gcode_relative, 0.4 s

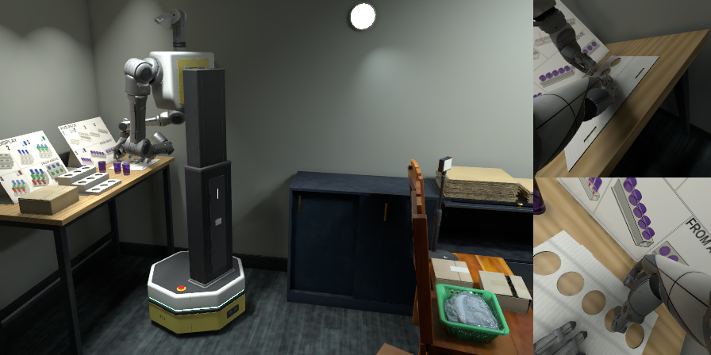R 660 -57 18, -32 -23 -92, 76 52 -39, 29, tips 15 21 122, 16 85 125, 7 47 80, -11 43 72. L 460 -98 -16, 5 -7 -100, -100 0 -5, 40, tips 30 -105 101, 29 -155 104, 5 -166 110, -19 -157 105. Base. Camera -1585 1520 665, 56 -78 -28, -81 -59 1

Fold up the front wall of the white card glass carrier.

T1 G91 G1 X-0.8 Y-0.1 Z9.1 A-0.9 B1.8 C-0.1 S14.0
T1 M100 (index) 0.6 -2.3 -1.2
T2 G91 G1 X0.0 Y0.0 Z0.0 A0.0 B0.0 C0.0 S24.8
T2 M100 (ring) -0.7 -1.8 -1.1
